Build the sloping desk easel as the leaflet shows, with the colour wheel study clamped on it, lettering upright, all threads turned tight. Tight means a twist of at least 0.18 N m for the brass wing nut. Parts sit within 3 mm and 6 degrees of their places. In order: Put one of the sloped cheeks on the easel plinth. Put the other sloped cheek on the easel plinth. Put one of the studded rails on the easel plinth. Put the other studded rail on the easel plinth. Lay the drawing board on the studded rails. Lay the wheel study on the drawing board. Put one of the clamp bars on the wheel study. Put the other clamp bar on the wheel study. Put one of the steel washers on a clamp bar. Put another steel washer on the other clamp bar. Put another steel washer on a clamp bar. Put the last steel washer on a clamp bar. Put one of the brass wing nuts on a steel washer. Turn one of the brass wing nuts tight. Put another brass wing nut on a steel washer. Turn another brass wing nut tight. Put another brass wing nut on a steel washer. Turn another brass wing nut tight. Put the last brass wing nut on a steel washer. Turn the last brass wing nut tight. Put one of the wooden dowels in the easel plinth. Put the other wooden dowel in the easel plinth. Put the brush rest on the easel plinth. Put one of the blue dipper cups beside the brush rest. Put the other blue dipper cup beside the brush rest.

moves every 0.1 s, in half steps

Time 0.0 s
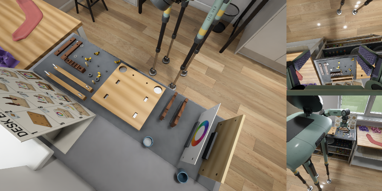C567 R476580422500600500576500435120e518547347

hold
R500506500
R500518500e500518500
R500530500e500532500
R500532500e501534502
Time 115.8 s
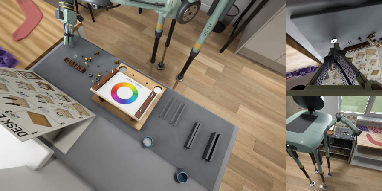C567 R406637381485570430581469451000e469559360

hold
hold
R500506500
R497510499
R497512499
R500510500
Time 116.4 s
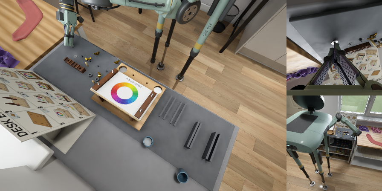C567 R406639381485570430581469451000e469560360

R500508500
R500506500500502500500
hold
hold
R509504514
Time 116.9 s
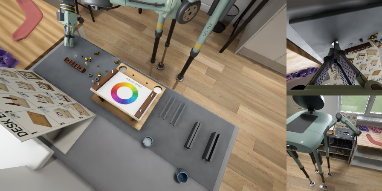C567 R406639381485570430581468451000e469560360

R518504528
R526504540
R529506543
R530506545
R527504544
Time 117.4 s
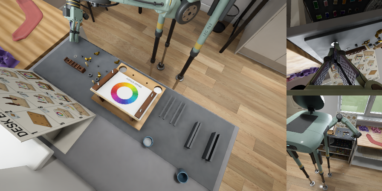C567 R412639390484569430581469451000e467560364

R523506537
R518506528
R509506516
R504504507
hold
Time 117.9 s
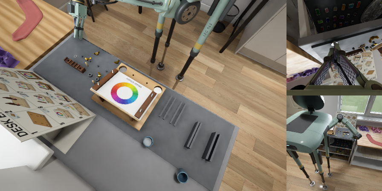C567 R415639396485570430581468451000e466560367

hold
R501498502507490508524
R501494502515478518500
R502490499527462531500
R504490499534450539500
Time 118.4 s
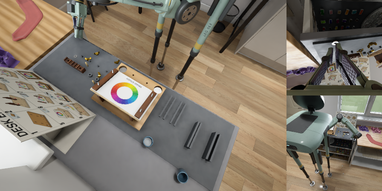C567 R416638396486575435590483461010e468559364

R504492501540438544500
R504496501542432543500
R506498500543428540500
R509500501542426537500
R509502501542422532500
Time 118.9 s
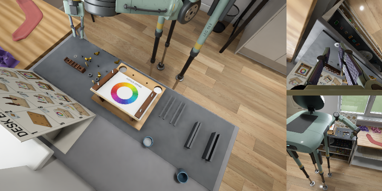C567 R417637396488590458595524522024e474559350

R509502501543420528500
R506504500539424523500
R504508501533434516500
R503512501524452509500
R502510499516470505500
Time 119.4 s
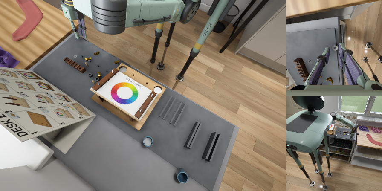C567 R419639397489597481558522579024e480563339

R500506500507484502500
hold
R501502502500500500500
hold
R500500500
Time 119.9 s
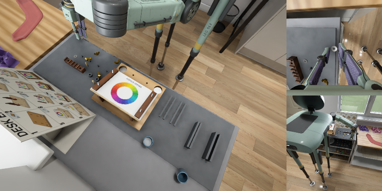C567 R419640397489598483552520583024e481564337

hold
R498506501
R496514501
R498514501
R500512500
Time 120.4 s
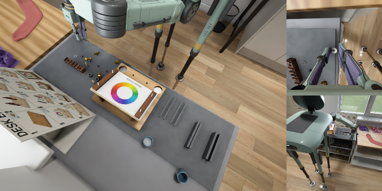C567 R419642397490598483552520583024e480565338

R500510500
R500510500
hold
hold
R497510499501500497490
